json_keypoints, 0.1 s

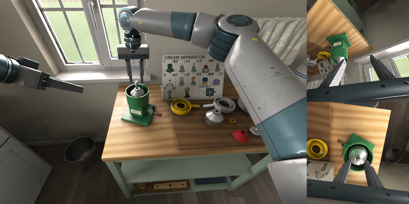R 682 10 243, 0 0 -100, 9 100 0, 42. L 568 255 306, 60 -37 -71, 52 85 0, 80. Base. Camera 139 -7 579, 74 -9 -67, -12 -99 0
{"right": {"points": [682.0, 9.8, 363.3, 678.9, -20.5, 243.2, 684.2, 41.1, 243.5]}, "left": {"points": [496.1, 298.9, 391.1, 594.3, 297.6, 305.8, 542.1, 212.3, 305.8]}, "base": [0.0, 0.0, 0.000]}

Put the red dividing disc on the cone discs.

{"right": {"points": [665.7, -26.8, 389.4, 662.0, -57.2, 269.3, 668.4, 4.3, 269.5]}, "left": {"points": [496.2, 298.7, 391.1, 594.4, 297.4, 305.9, 542.3, 212.0, 305.8]}, "base": [0.1, 0.1, 0.000]}
